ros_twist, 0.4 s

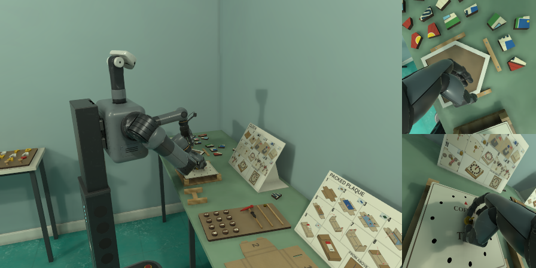R 498 93 40, 3 5 -100, 79 -62 -1, 9, tips 16 29 107, 25 62 108, 6 45 63, -13 42 56. L 599 356 108, 9 -71 -70, -8 -70 71, 29, tips 17 -24 124, 26 -69 125, 6 -70 125, -15 -70 121. Base. Camera -291 -1381 830, 46 83 -32, 87 -49 -2

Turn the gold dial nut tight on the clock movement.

right_twist: {linear: {x: 0.007, y: 0.003, z: 0.004}, angular: {x: -0.01, y: -0.01, z: 1.56}}
right_gripper: {position: 0.016}
right_thumb: {thumb_x: 0.000, thumb_y: -0.010, thumb_z: 0.000}
right_index: {index_x: 0.000, index_y: 0.010, index_z: 0.000}
right_middle: {middle_x: 0.000, middle_y: 0.000, middle_z: 0.000}
right_ring: {ring_x: 0.000, ring_y: 0.000, ring_z: 0.000}
left_twist: {linear: {x: 0.000, y: 0.000, z: 0.000}, angular: {x: 0.00, y: 0.00, z: 0.00}}
left_gripper: {position: 0.029}
left_thumb: {thumb_x: 0.000, thumb_y: 0.000, thumb_z: 0.000}
left_index: {index_x: 0.000, index_y: 0.000, index_z: 0.000}
left_middle: {middle_x: 0.000, middle_y: 0.000, middle_z: 0.000}
left_ring: {ring_x: 0.000, ring_y: 0.000, ring_z: 0.000}
cmd_vel: {linear: {x: 0.000, y: 0.000}, angular: {z: 0.000}}
